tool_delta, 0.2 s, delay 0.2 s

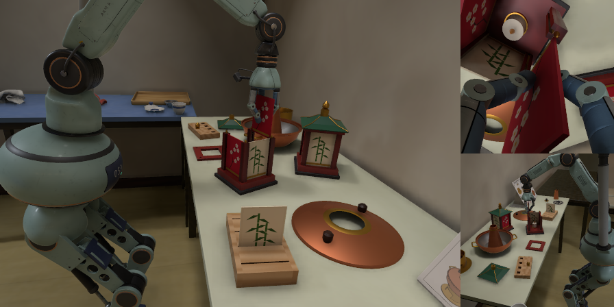R 105 217 836, -1 100 -6, 84 4 55, 1, tips 0 -10 147, 7 5 147, -6 5 147. Base. Camera 411, 2 37 93, 100 -5 0

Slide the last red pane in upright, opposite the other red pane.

R502502541500500500499t500507497i493494495m508494495 B500500500
